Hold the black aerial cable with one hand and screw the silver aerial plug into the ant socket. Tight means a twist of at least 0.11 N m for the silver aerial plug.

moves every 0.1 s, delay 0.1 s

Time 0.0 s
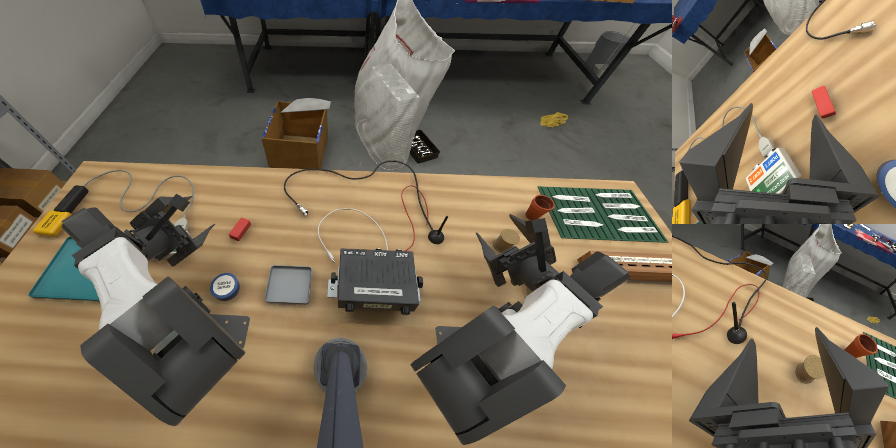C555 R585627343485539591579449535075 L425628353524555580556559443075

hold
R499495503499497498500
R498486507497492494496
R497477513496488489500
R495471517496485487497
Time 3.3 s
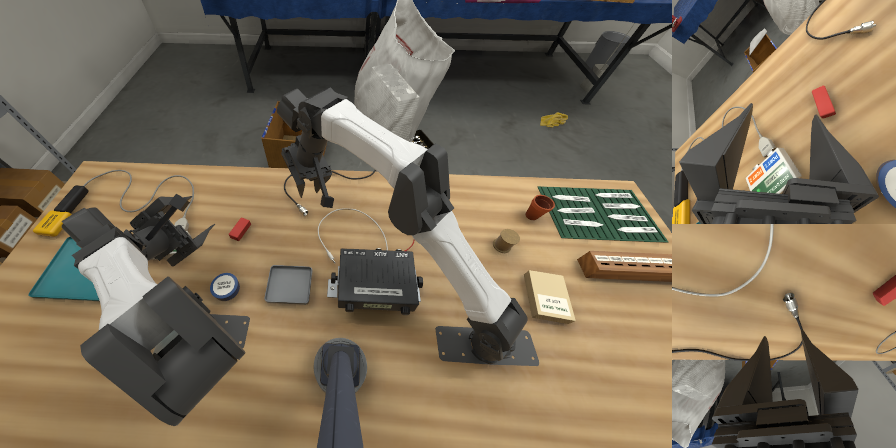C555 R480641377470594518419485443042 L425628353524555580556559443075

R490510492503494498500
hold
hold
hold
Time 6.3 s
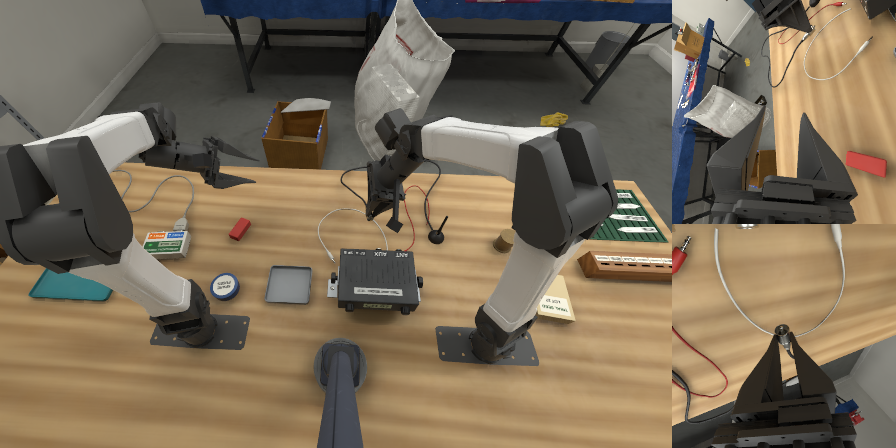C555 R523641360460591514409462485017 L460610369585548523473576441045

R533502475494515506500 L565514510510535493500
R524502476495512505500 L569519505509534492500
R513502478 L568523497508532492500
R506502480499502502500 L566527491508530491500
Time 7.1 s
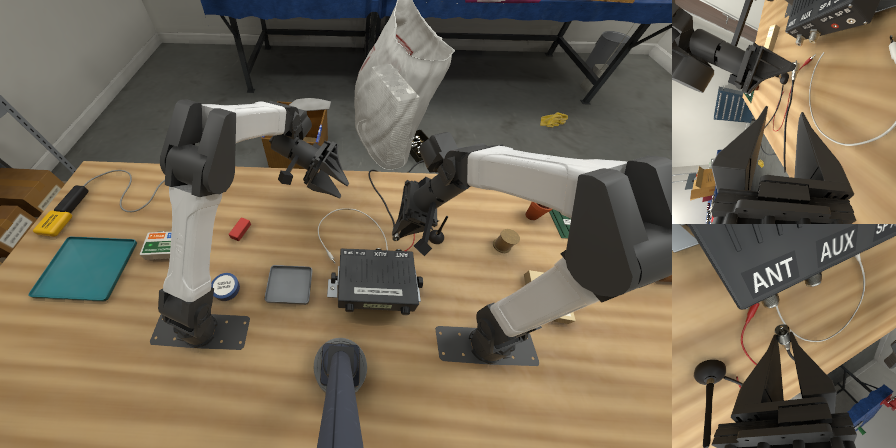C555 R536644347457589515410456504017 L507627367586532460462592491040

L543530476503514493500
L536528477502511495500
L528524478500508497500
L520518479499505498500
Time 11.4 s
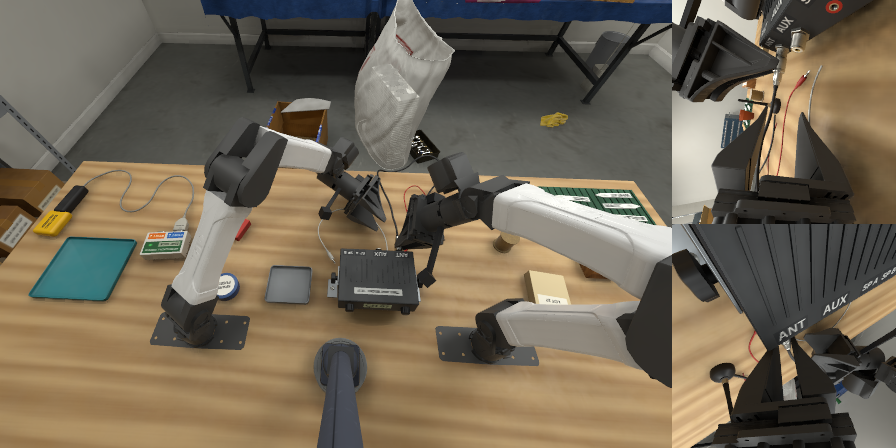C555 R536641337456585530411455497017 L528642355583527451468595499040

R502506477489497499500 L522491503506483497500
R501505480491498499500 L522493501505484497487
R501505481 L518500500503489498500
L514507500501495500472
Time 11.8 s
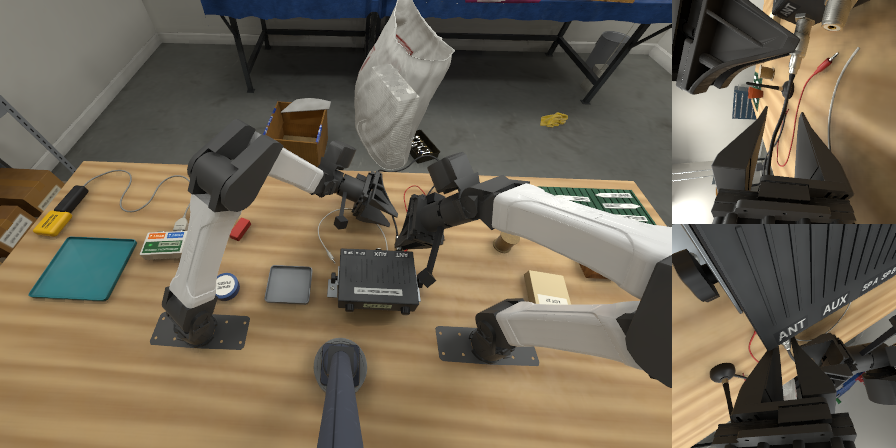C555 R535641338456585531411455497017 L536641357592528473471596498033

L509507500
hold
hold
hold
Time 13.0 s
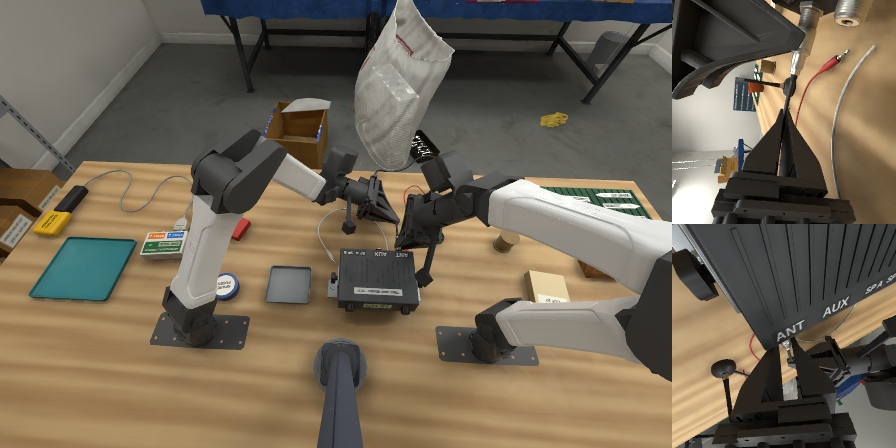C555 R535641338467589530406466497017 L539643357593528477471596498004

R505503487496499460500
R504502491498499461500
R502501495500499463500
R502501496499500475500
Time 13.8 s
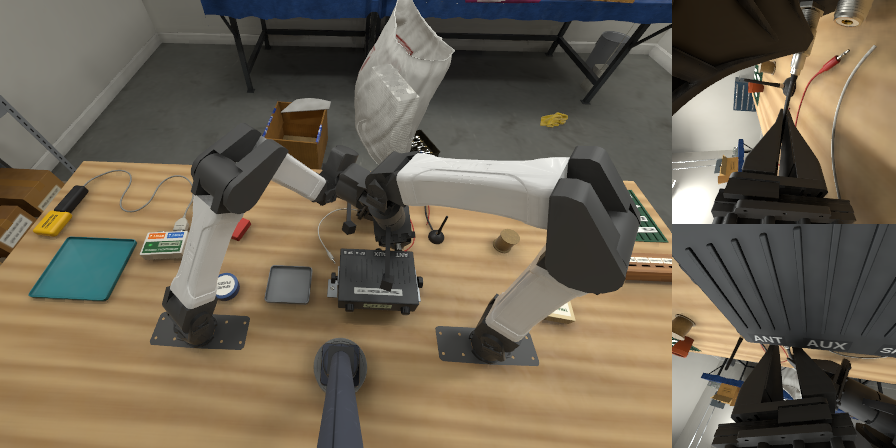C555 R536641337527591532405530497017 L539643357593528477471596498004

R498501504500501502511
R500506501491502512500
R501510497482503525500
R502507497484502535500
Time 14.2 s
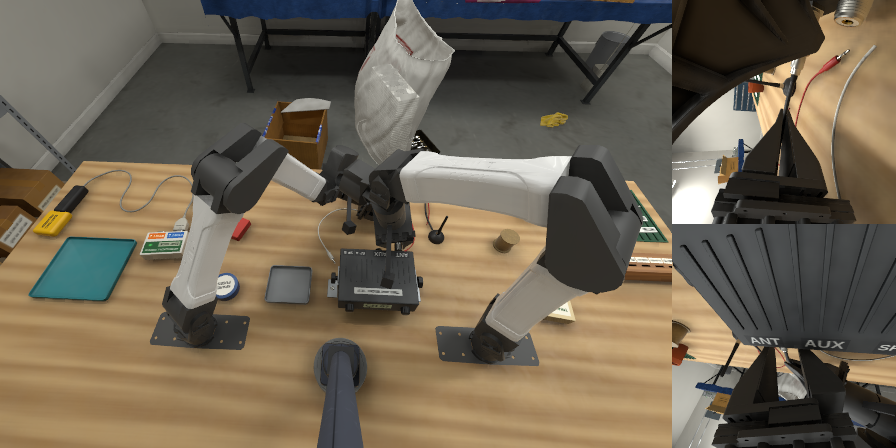C555 R535643338519595525402520497028 L539643357593528477471596498004

R498500498493499541500
R495496499499498543500
R495496500500498542500
R496498500500499533500
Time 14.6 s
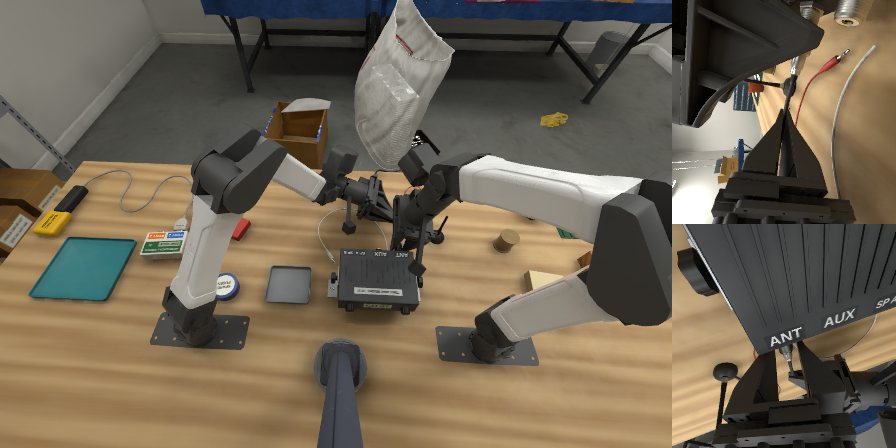C555 R535644337467593514406467497028 L539643357593528477471596498004

R498498499501499523484
R499498500500500509500
R499499500500500496500
R501500501500500479500
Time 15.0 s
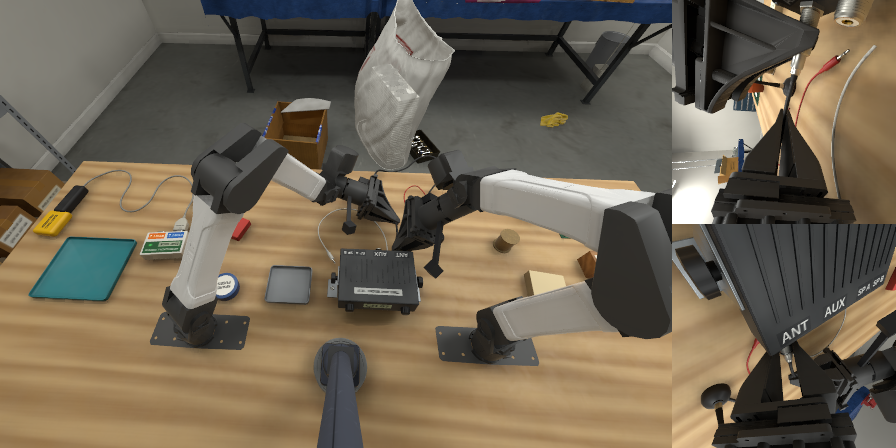C555 R534644337446583513416445497018 L539643357593528477471596498004

R503501501501500463493
R504501501501501455504
R505501502502500454500
R504500502503500457500
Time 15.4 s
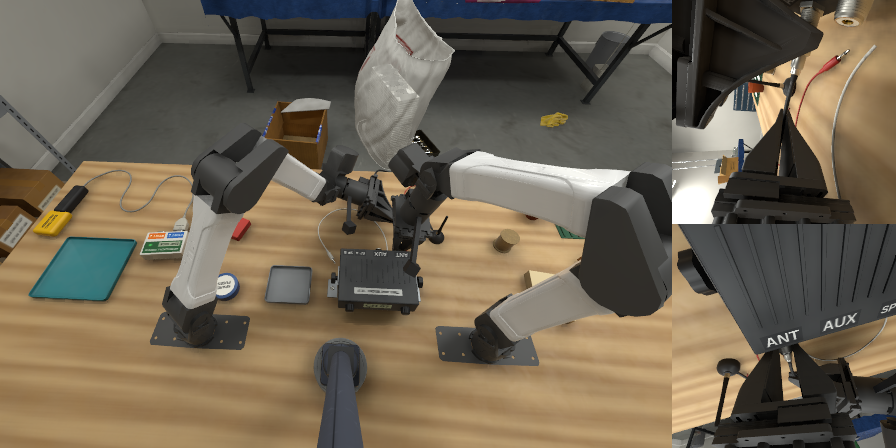C555 R535644337489599513401489497017 L539643357593528477471596498004

R503499502503500463500
R502499503503500477500
hold
hold
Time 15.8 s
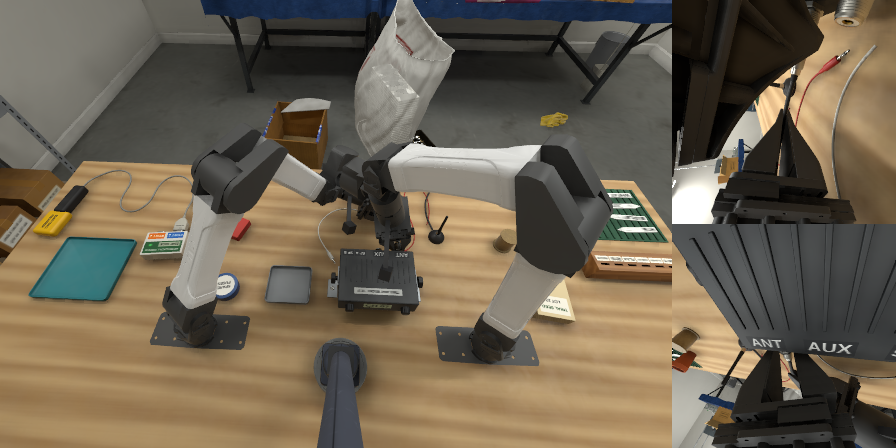C555 R537644336529595514405530497017 L539643357593528477471596498004

hold
R497498506503500500500
R496497507504500503511
R497498506503500513500
R498499503501500526500
R500499500499500535500
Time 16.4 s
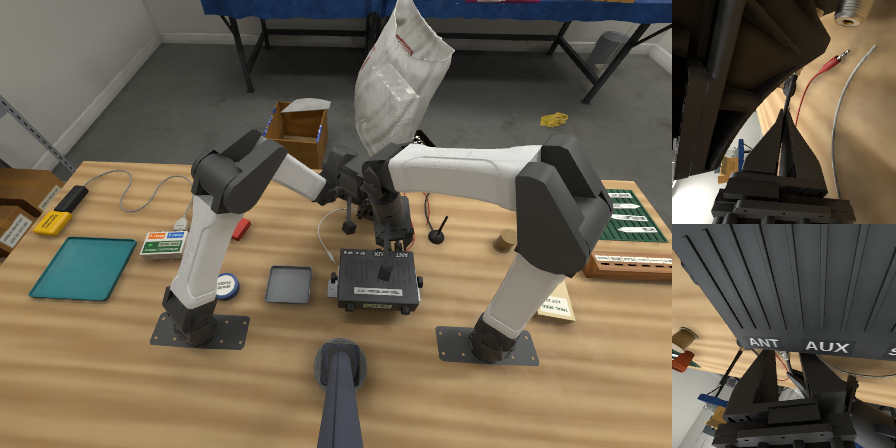C555 R536644337524596516403524497028 L539643357593528477471596498004

R498498500499499540500
R495498500500498542500
R495497499500498541500
R497497499500498533500
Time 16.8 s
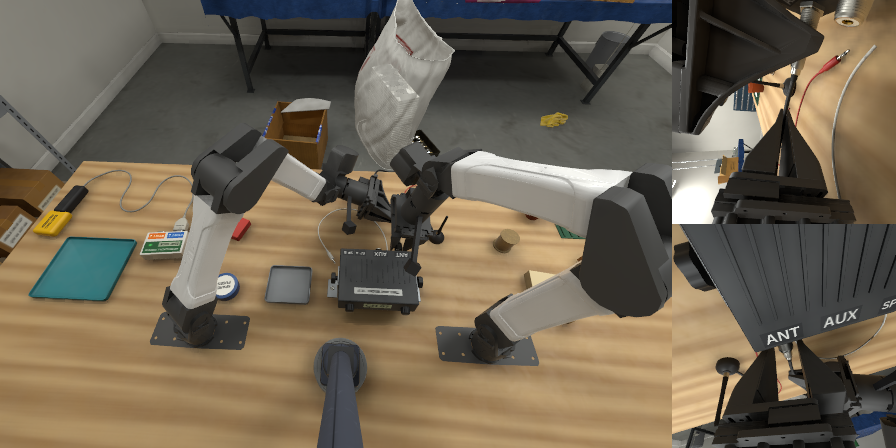C555 R535644338474596514403474498028 L539643357593528477471596498004

R498497500501499523484
R498498501501500509500
R499499500500500497500
R501500501500501480500
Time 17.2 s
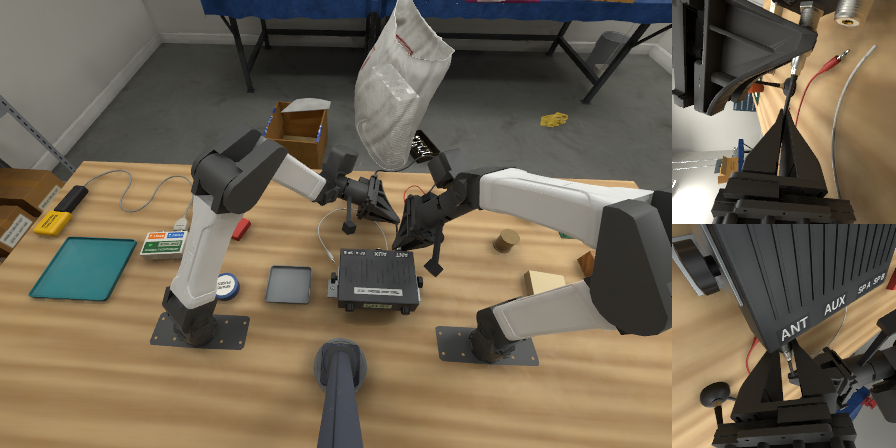C555 R534644337446583513416445497018 L539643357593528477471596498004

R503501501501501464494
R504501501501501454500
R505501501502500453500
R505500501502500457500
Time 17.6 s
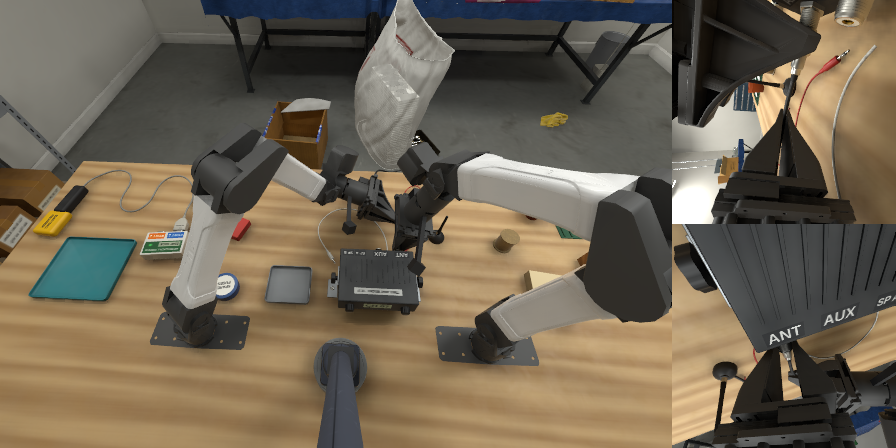C555 R535644337482597513402482497017 L539643357593528477471596498004

R504500502503500465500
R503499501502500480500
R502499501501500495511
R499500501501500511500
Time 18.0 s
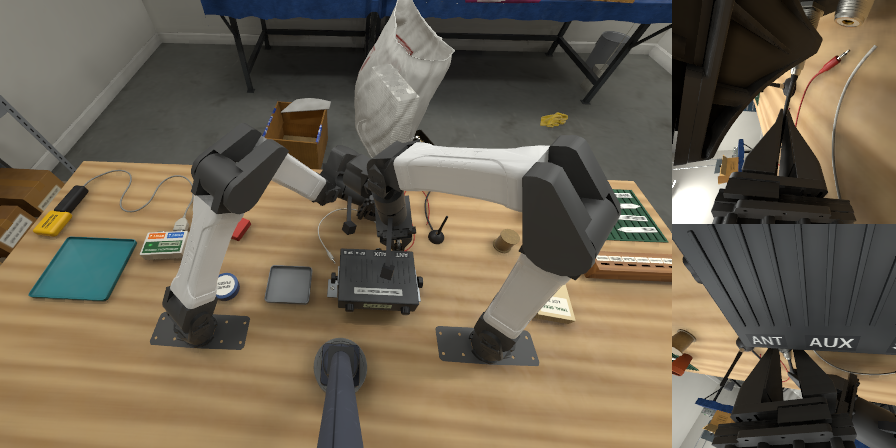C555 R537644337526595515404527497017 L539643357593528477471596498004

R497500501500500523500
R498498500500500533500
R496497500500499539500
R495497499500498542500
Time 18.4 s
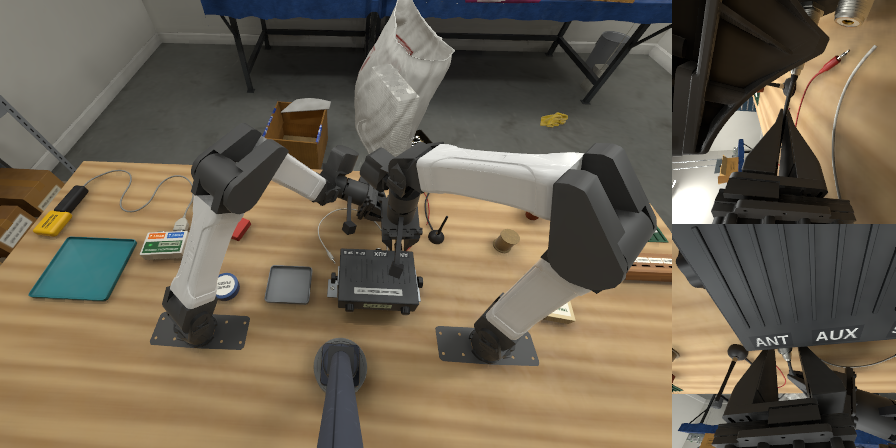C555 R536644337502599514400502498028 L539643357593528477471596498004

R496497499500498542500
R497497499501499533500
R498497500501499523484
R498498501500500509500
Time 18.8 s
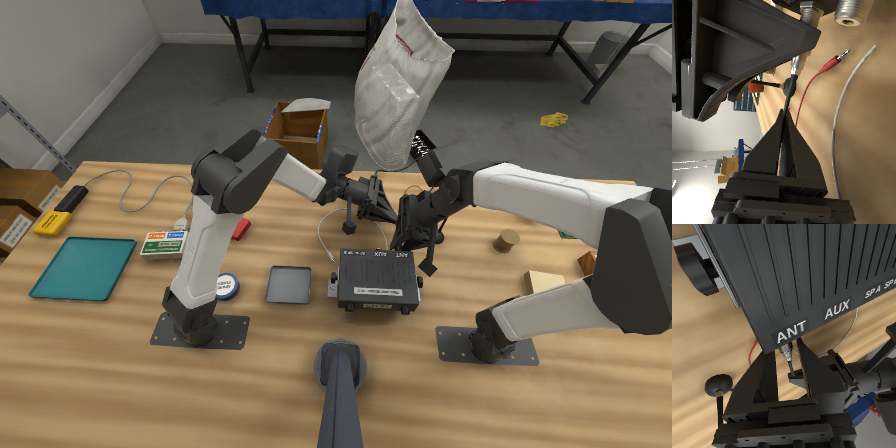C555 R534644337452587513412452497028 L539643357593528477471596498004

R499500500500500496500
R500500501500501480500
R502501501500501464500
R503501501501501455493
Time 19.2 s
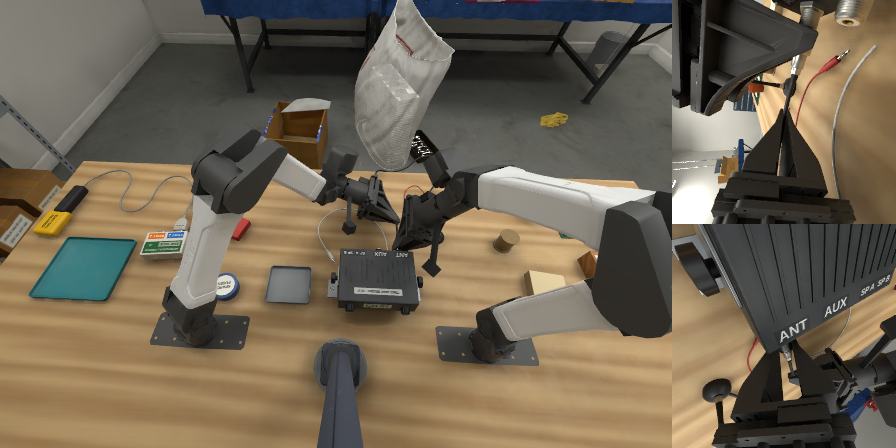C555 R534644337454588513411454497018 L539643357593528477471596498004

R504501502502500454504
R504501502503500458500
R503500502503500464500
R502500502
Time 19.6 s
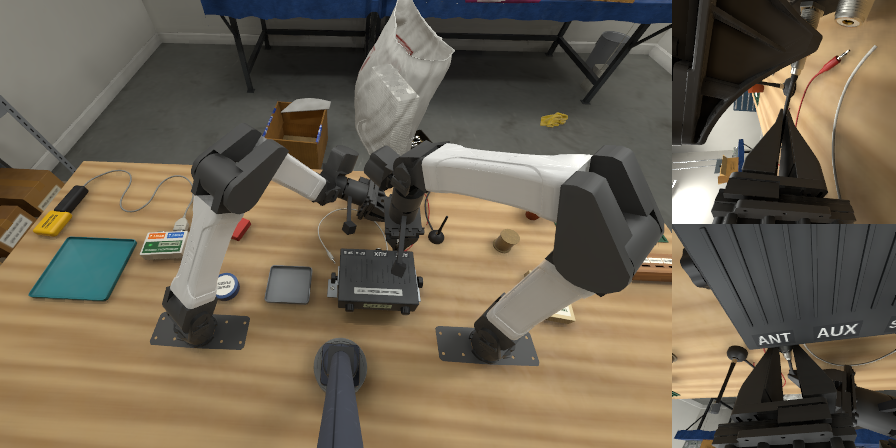C555 R536644337511598514401511497017 L539643357593528477471596498004

R501500502501500495511
R498501502501500512500
R497501501500500524500
R498499500500500534500
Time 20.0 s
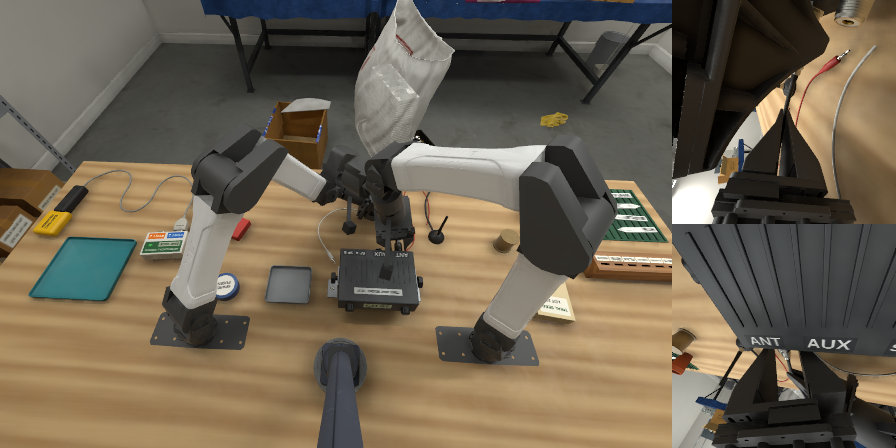C555 R536644337522596514403523497028 L539643357593528477471596498004

R496497501501499539500
R496497500501498542500
R496497500500498541500
R497497499500499533500
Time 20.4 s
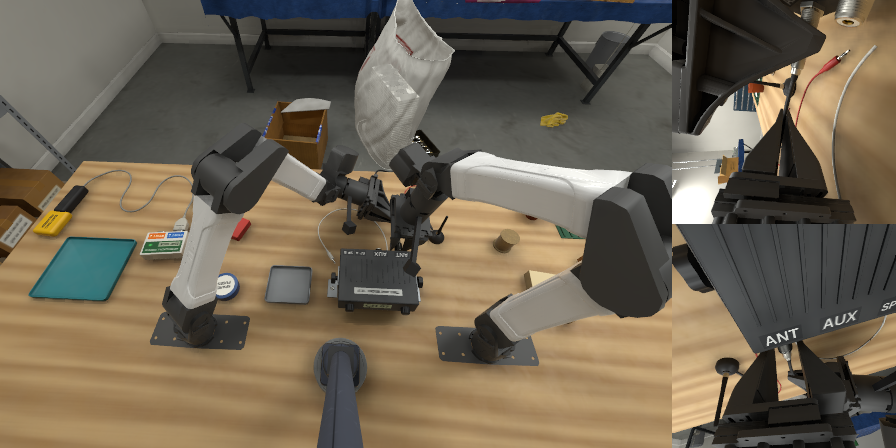C555 R535644338474596514403474497028 L539643357593528477471596498004

R498497499501499522484
R499497500500499509500
R499499500500500497500
R501500501500500480500
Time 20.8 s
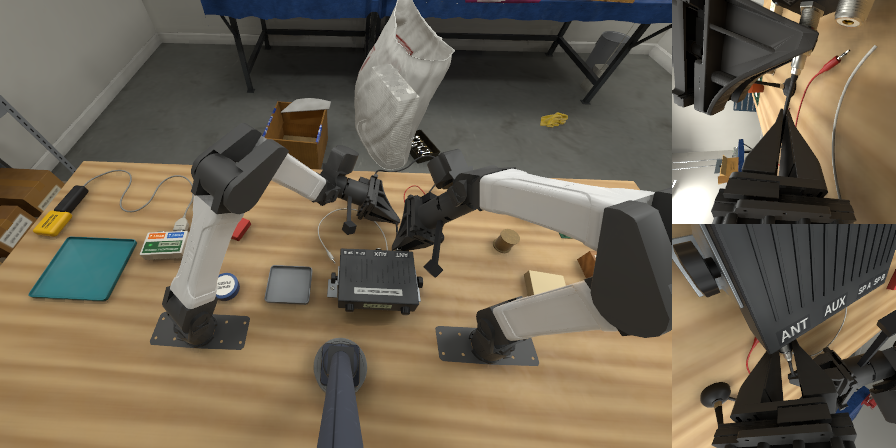C555 R534644337446583513416446497018 L539643357593528477471596498004

R503501501500500464493
R504501501501500455504
R505501501503500453500
R504500502503500457500
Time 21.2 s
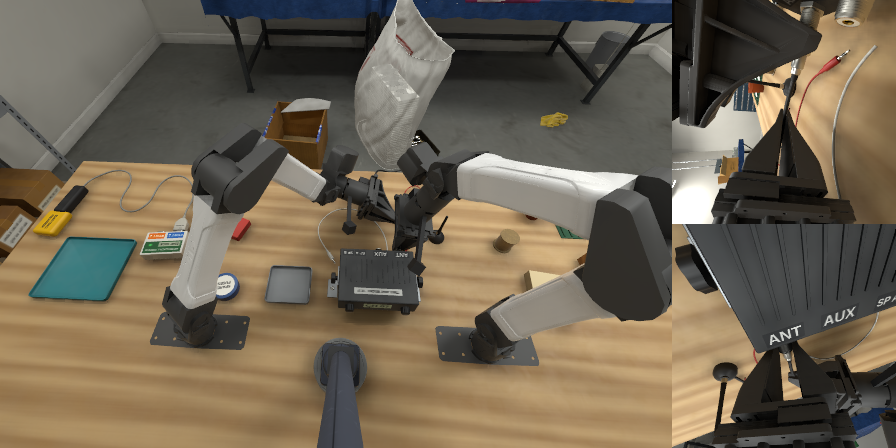C555 R535644337482597513402482497017 L539643357593528477471596498004

R504499502503500464500
R502499501502500479500
R501499501502500495511
R498500502501500512500
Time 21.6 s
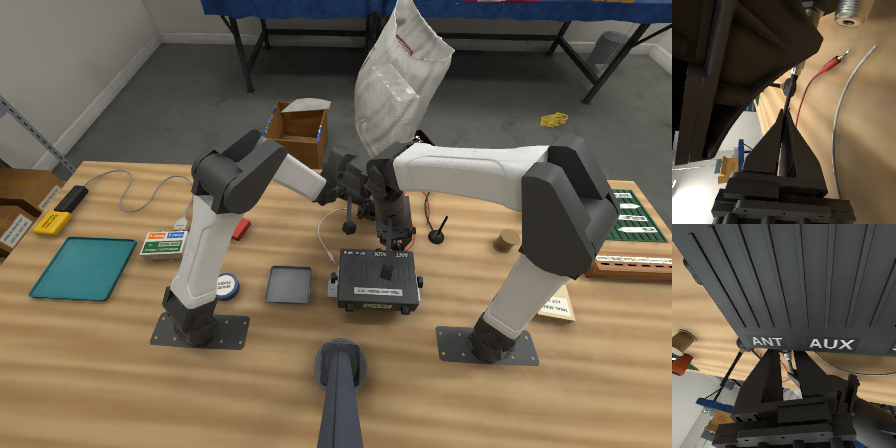C555 R537644337527595515404527497017 L539643357593528477471596498004

R497500501500499524500
R498498501500500533500
R497497500500499539500
R496497500500499542500
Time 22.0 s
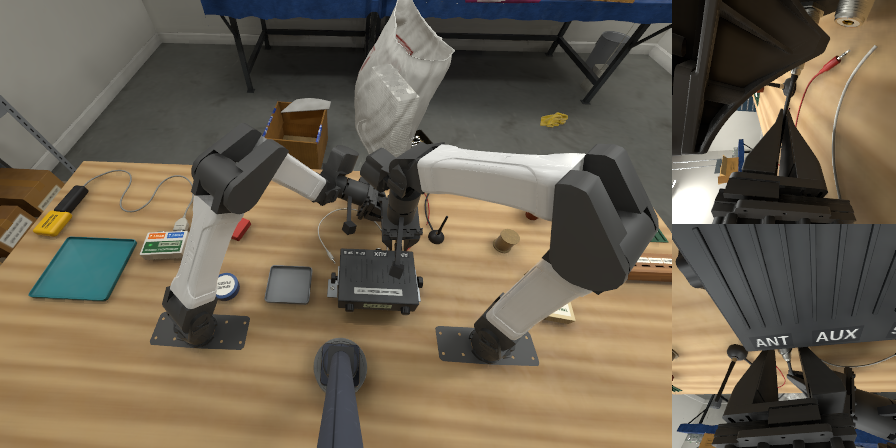C555 R536644337501599514400502498028 L539643357593528477471596498004

R496497499500498541500
R496497500500498533500
R497497500501499522484
R499498500500500509500
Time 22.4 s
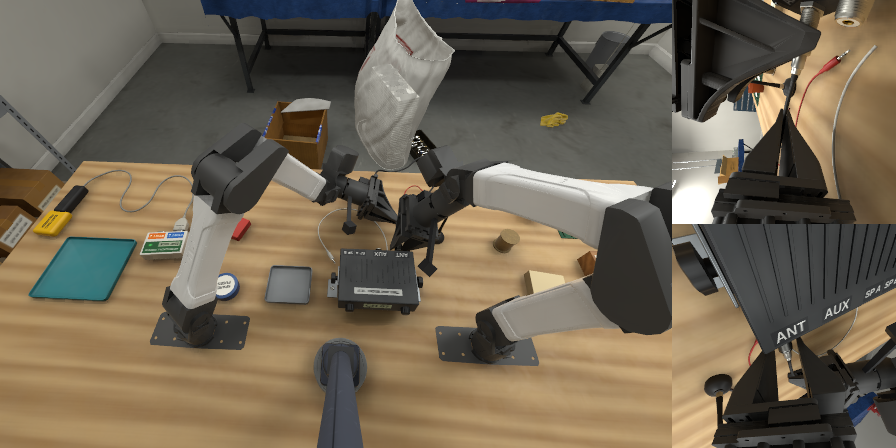C555 R534644337452587513412452497028 L539643357593528477471596498004

R500499500500500497500
R500500500500500480500
R502501500500501464500
R504501500501501455493
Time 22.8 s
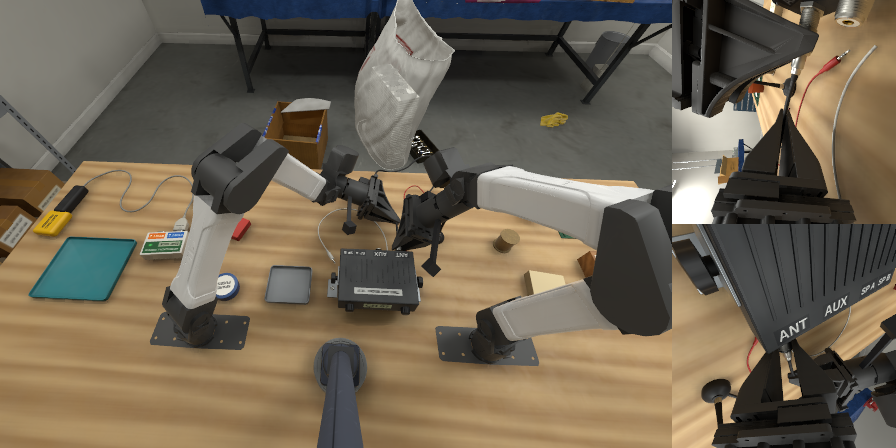C555 R534644337454588513411454497018 L539643357593528477471596498004

R504500500502500454504
R504499501502500458500
R503499501502500464500
R502499501502500477500
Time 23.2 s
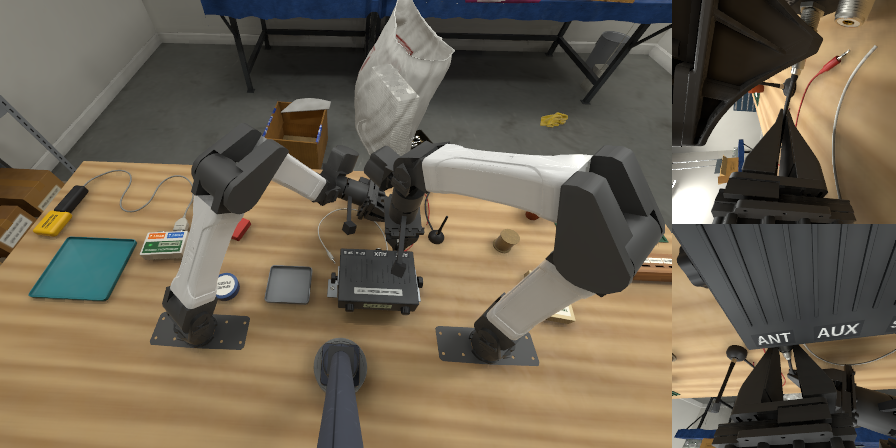C555 R536644337511598514401511497017 L539643357593528477471596498004

R500499502
hold
hold
hold
hold
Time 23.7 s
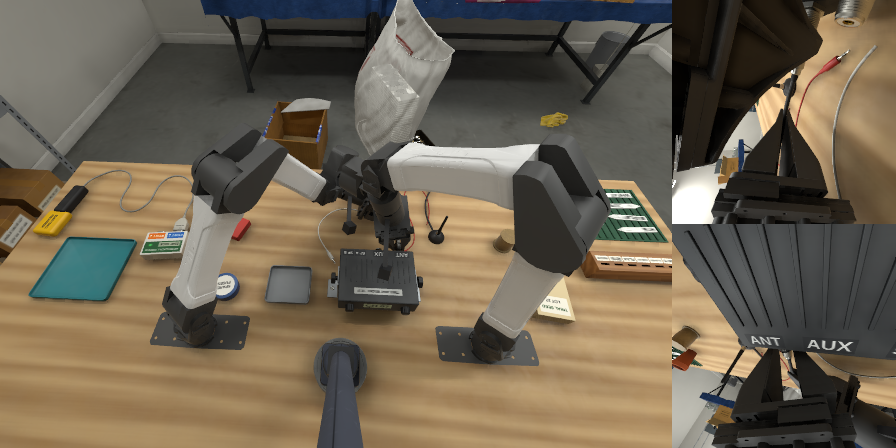C555 R536644337529595515405530497017 L539643357593528477471596498004

R499499503502500499500
R499499502503500502511
R498499502502500513500
R498499501500500525500
R498498500499500535500
R497498500499499540500
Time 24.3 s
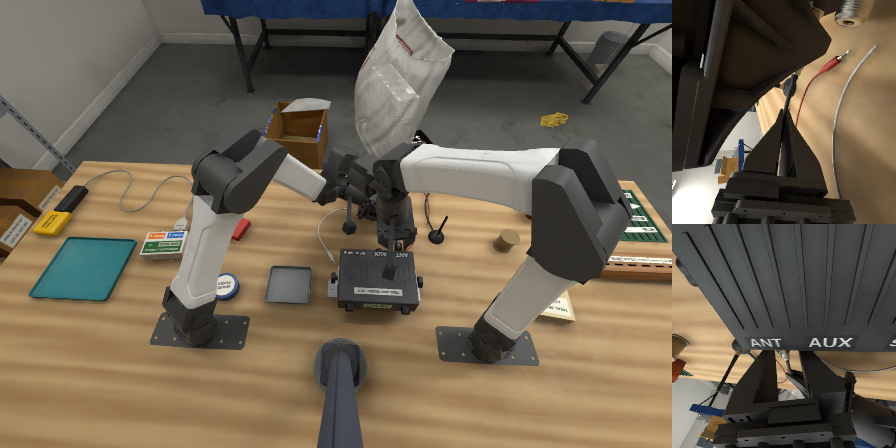C555 R536644337514598515401515497028 L539643357593528477471596498004

R496498500500498543500
R495497499500498541500
R496497499501499534500
R498497499501499523484
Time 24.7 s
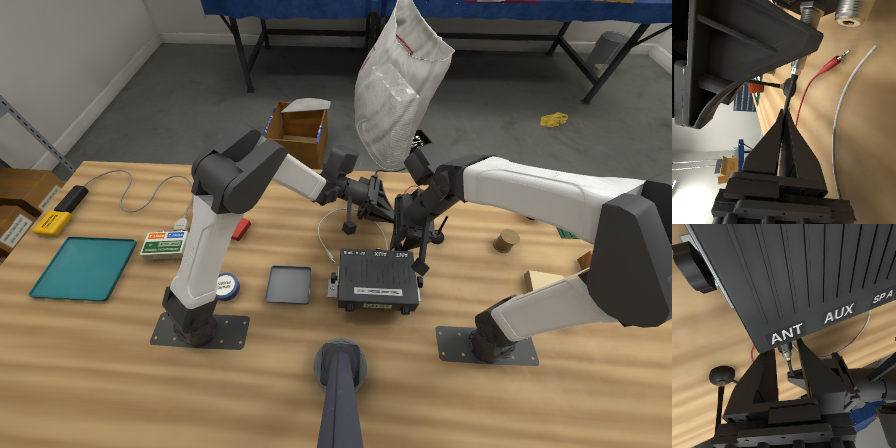C555 R534644337461591513408461497028 L539643357593528477471596498004

R499498500500500509500
R500500501500500497500
R501500501500501480500
R503501501501501463500
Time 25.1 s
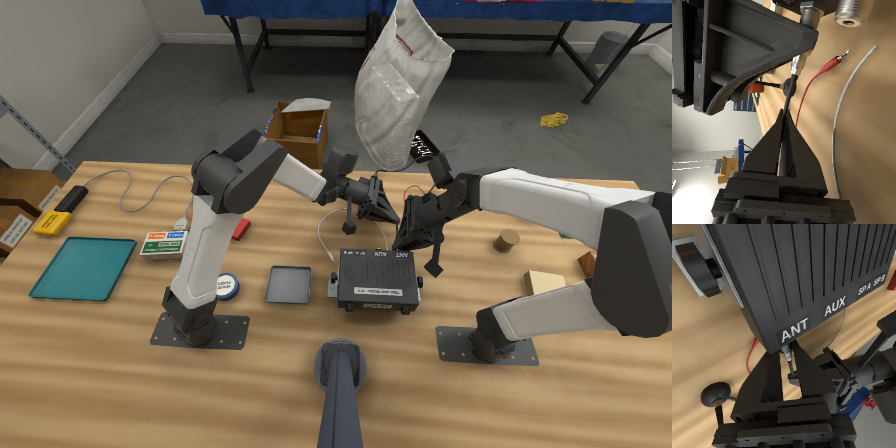C555 R534644337447584513415447497018 L539643357593528477471596498004

R504501501501501454493
R505500502502500453504
R505500502503500458500
R504499502503500465500
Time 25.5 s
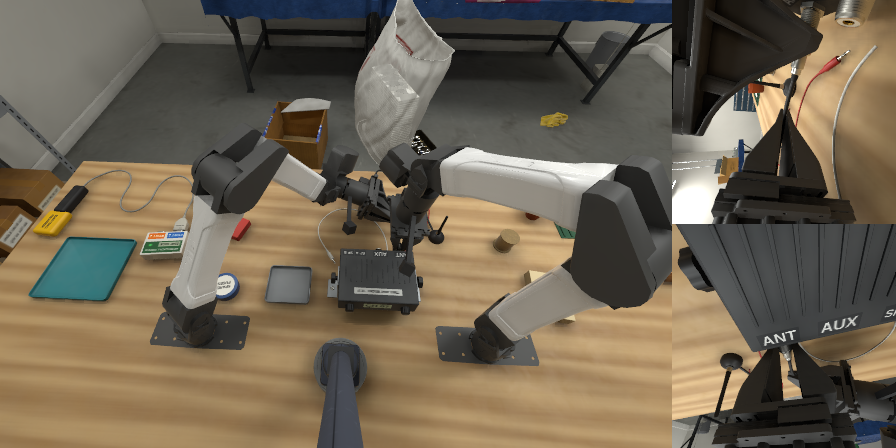C555 R535644337498599513400498497017 L539643357593528477471596498004

R503499502
R501499502501500495511
R499500501501500511500
R498500501501500523500
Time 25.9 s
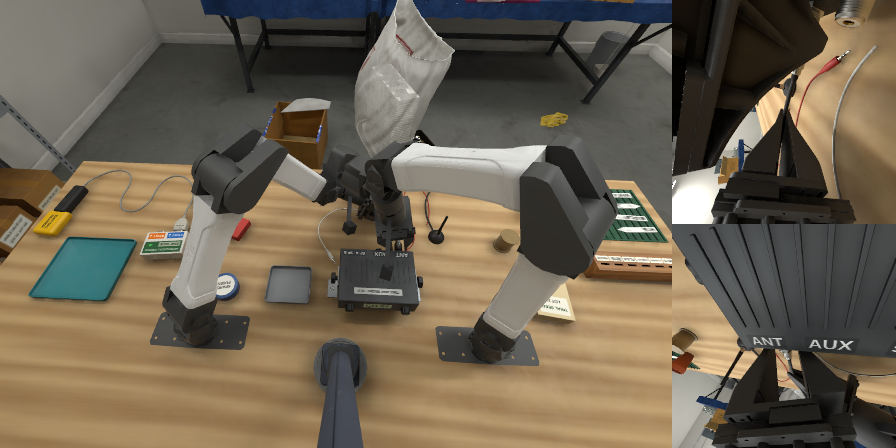C555 R537644337526595514404527497029 L539643357593528477471596498004

R498499501500500533500
R496498501500499539500
R495497500500499542500
R496497499500499541500
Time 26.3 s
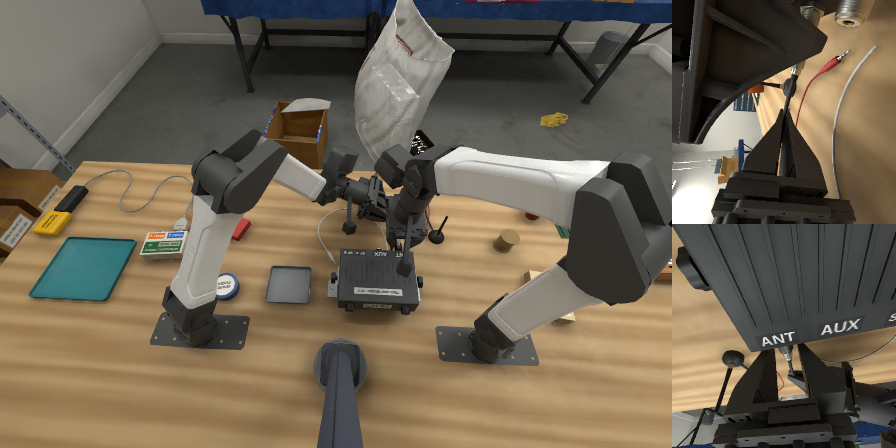C555 R535644337488598514401488498029 L539643357593528477471596498004

R497497499501498533500
R498497499501499523484
R499498500500500510500
R499500500500500497500
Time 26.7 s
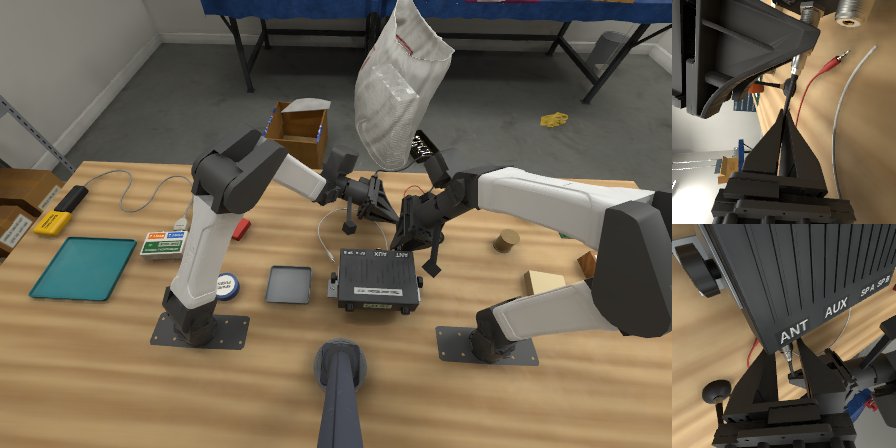C555 R534644337447584513415447497020 L539643357593528477471596498004

R501501501500500479500
R503501501501501463500
R504501501501501454493
R505501501502500453504
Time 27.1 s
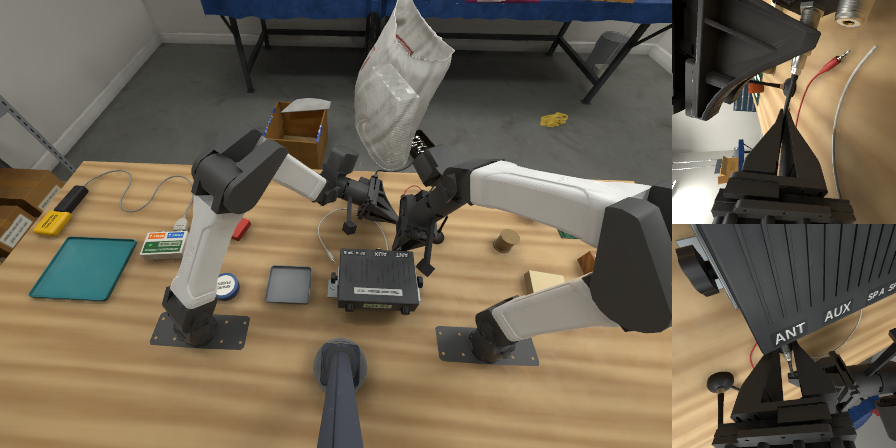C555 R534644337467593513406467497018 L539643357593528477471596498004

R505500502503500458500
R504499502503500465500
R503499502502500479500
R501499502501500495511
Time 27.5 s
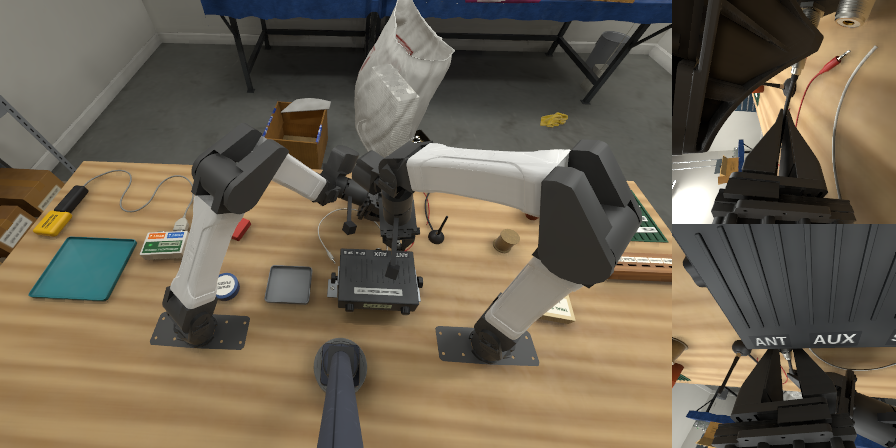C555 R536644337521597514402521497017 L539643357593528477471596498004

R498500502501500511500
R497500501501500523500
R498499500500500533500
R497497500500499540500
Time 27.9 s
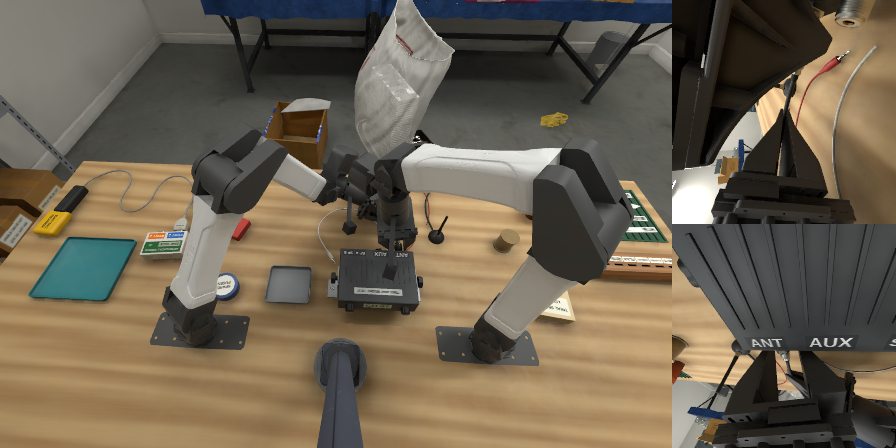C555 R536644337513598514401514497028 L539643357593528477471596498004

R496497500500499543500
R496497500500499541500
R497497500500499533500
R498497499501499523484
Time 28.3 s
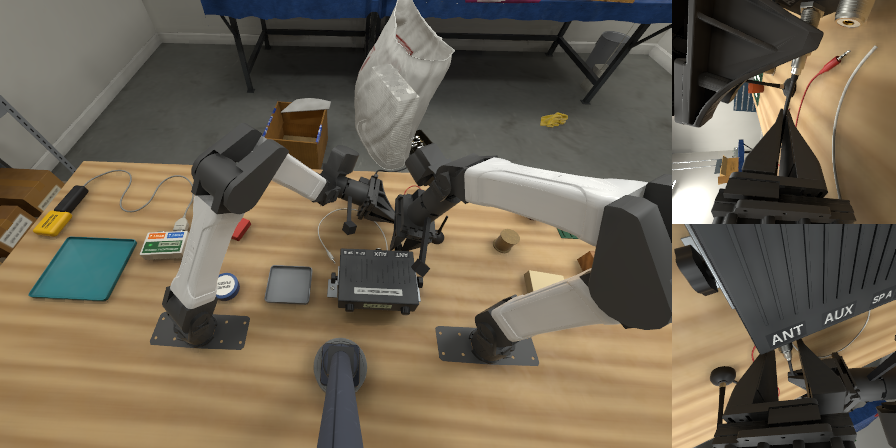C555 R535644337461591513408461498028 L539643357593528477471596498004

R499498500501499509500
R499499500500500497500
R501500500500500479500
R503501500501500463494
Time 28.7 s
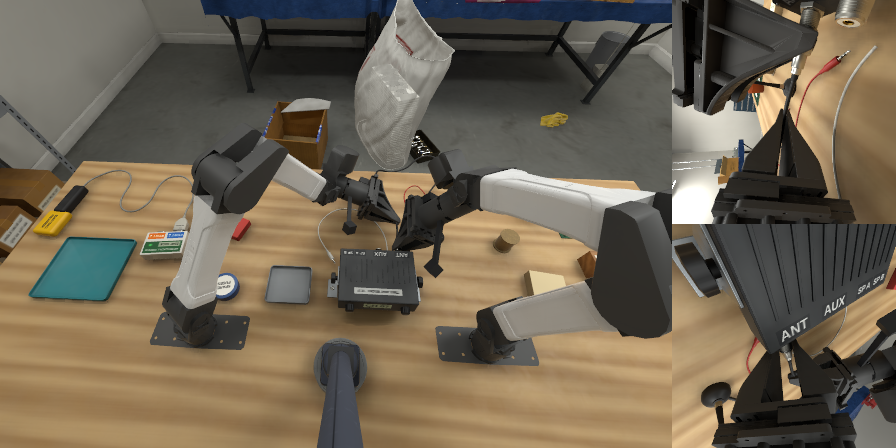C555 R534644337447584513415447497018 L539643357593528477471596498004

R504501500501500454500
R505500501502500454500
R505500501502500458500
R504499501502500465500
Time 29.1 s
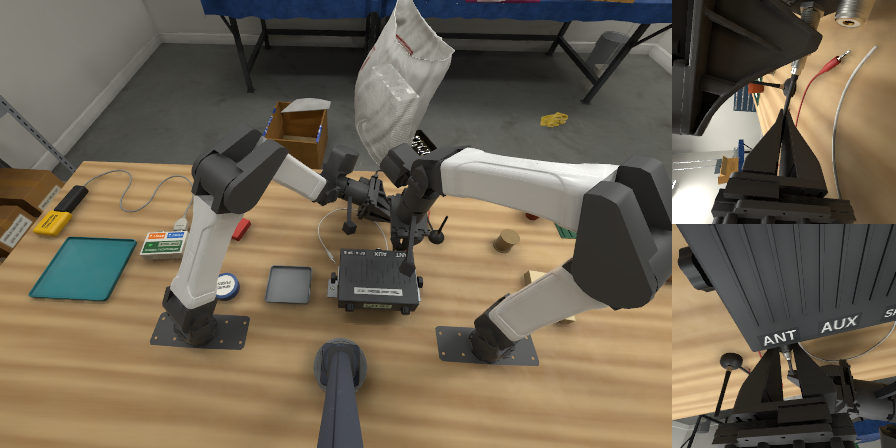C555 R535644337497599514400498497017 L539643357593528477471596498004

R503499501502500479500
R501499502502500495511
R499500502501500511500
R498500501500500523500
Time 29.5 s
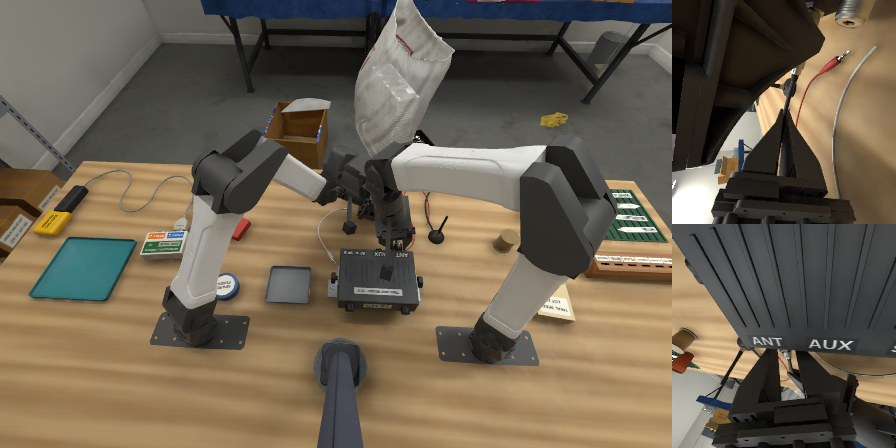C555 R536644337526595515404527497028 L539643357593528477471596498004

R498499500500500533500
R497498500500500539500
R496497500500499542500
R496497500500498542500
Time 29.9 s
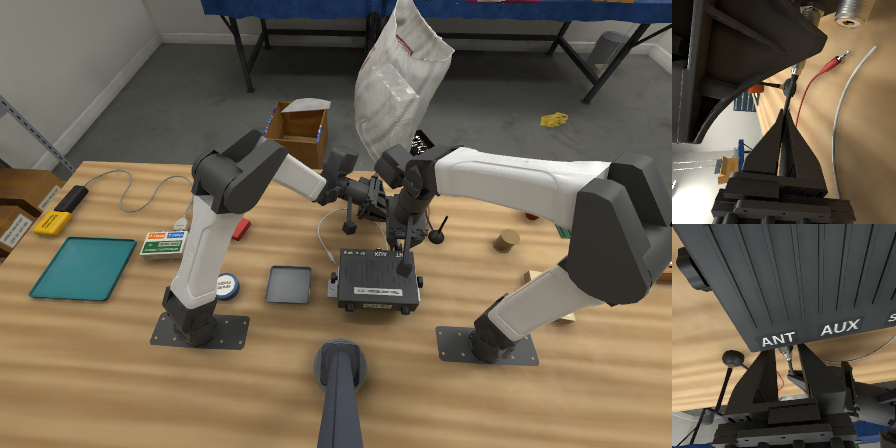C555 R535644337488598514401488498028 L539643357593528477471596498004

R496497499501498533500
R497497499501499523484
R499498500500500509500
R500499500500500497500
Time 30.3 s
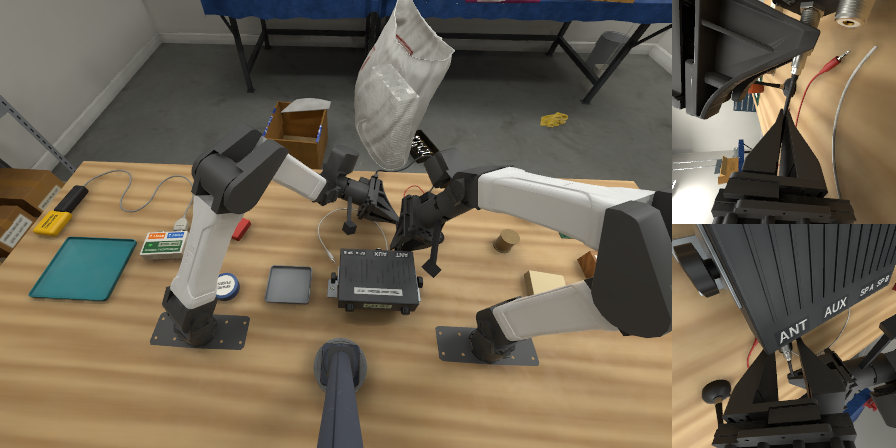C555 R534644337447584513415447497024 L539643357593528477471596498004

R501500501500500480500
R503501501501501463500
R504501501501501454493
R505500501502500453504
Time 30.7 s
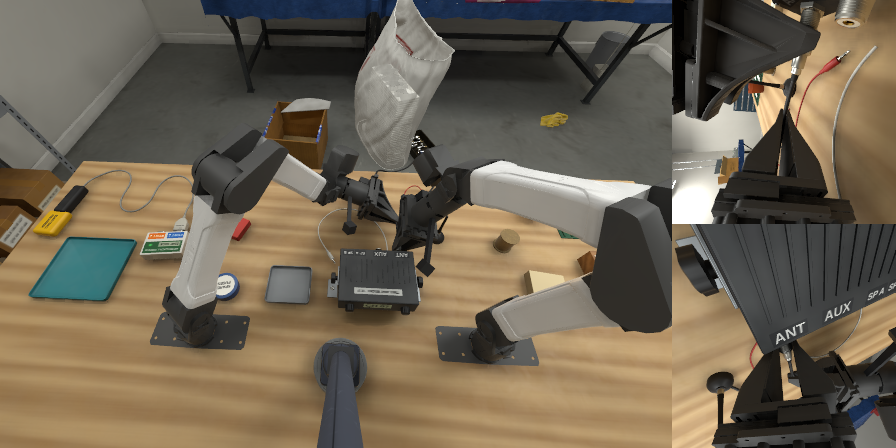C555 R534644337467593513406467497018 L539643357593528477471596498004

R505500502502500457500
R504499502503500464500
R502499502503500477500
R501500503
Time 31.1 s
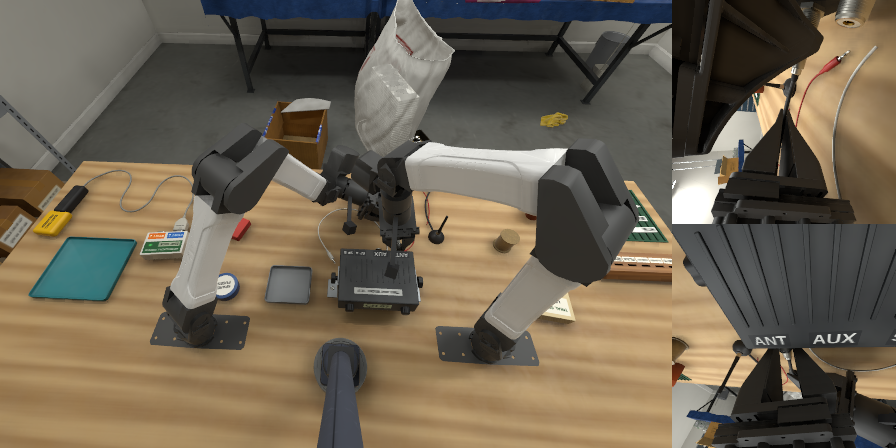C555 R536644337522597514403522497018 L539643357593528477471596498004

hold
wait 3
R498501504
R497501505502500502511
R497501504502500513500
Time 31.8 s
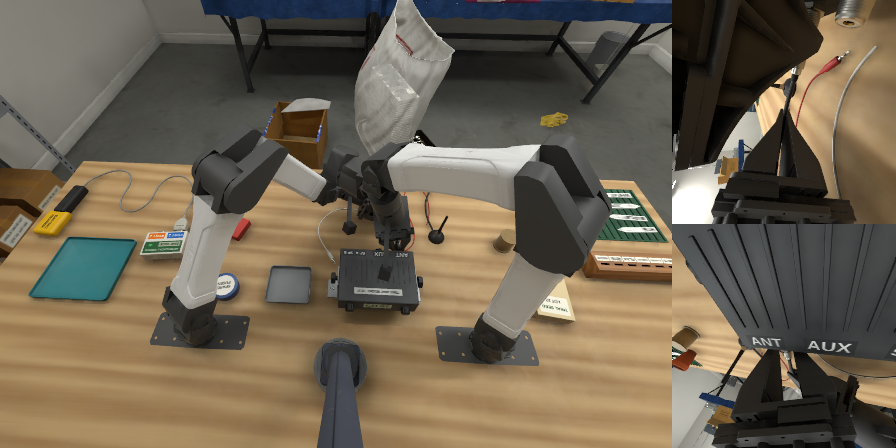C555 R536644337529595515405530497017 L539643357593528477471596498004

R498500501500500525500
R499498499499500535500
R497497500500500540500
R495497500500499543500
